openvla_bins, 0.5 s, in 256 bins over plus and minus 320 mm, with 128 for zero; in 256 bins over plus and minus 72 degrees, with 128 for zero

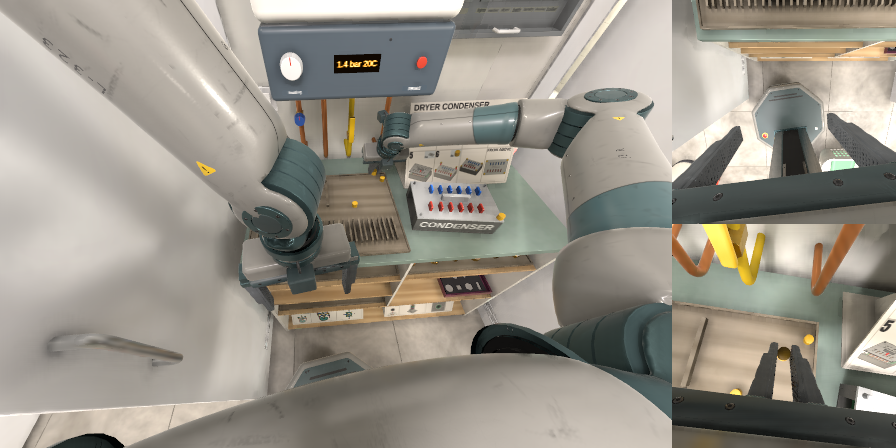R 137 -193 803, -5 12 99, 100 -7 6, 19. L -49 126 407, 0 60 80, 97 -18 13, 128. Camera 634, 0 -60 -80

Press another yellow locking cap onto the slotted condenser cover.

172 135 121 128 128 128 0 128 128 128 128 128 128 255
